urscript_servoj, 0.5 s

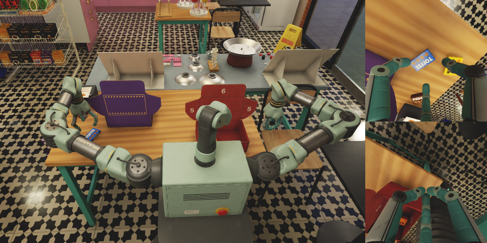R joints 123 70 -117 113 -113 110 6, 407 -388 134, 0 0 -100, -100 0 0, 4, tips 0 -10 147, 9 5 146, -8 5 147. L joints 106 68 -101 72 -125 117 115, 482 554 120, -1 0 -100, -87 49 0, 73, tips 0 45 146, 39 -22 147, -39 -22 147. Torso joints 246. Base. Camera -468 103 985, 74 -4 -67, -5 -100 1
servoj([2.1527, 1.2137, -2.0343, 1.9779, -1.9763, 1.9132, 0.1012]) # right
rq_move(248) # right
set_thumb([0.000, -0.010, 0.147]) # right
set_index([0.009, 0.005, 0.146]) # right
set_middle([-0.008, 0.005, 0.147]) # right
servoj([1.8443, 1.1799, -1.7612, 1.2520, -2.1782, 2.0496, 2.0078]) # left
rq_move(123) # left
set_thumb([0.000, 0.045, 0.146]) # left
set_index([0.039, -0.022, 0.147]) # left
set_middle([-0.039, -0.022, 0.147]) # left
set_torso([0.246])
set_base([0.000, 0.000, 0.0000])

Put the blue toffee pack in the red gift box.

servoj([2.1535, 1.2145, -2.0343, 1.9788, -1.9766, 1.9140, 0.1011]) # right
set_index([0.009, 0.005, 0.147]) # right
set_middle([-0.009, 0.005, 0.147]) # right
servoj([1.7735, 1.1589, -1.7275, 1.1933, -2.1624, 1.9873, 2.1287]) # left
rq_move(122) # left
set_base([0.000, 0.000, 0.0003])
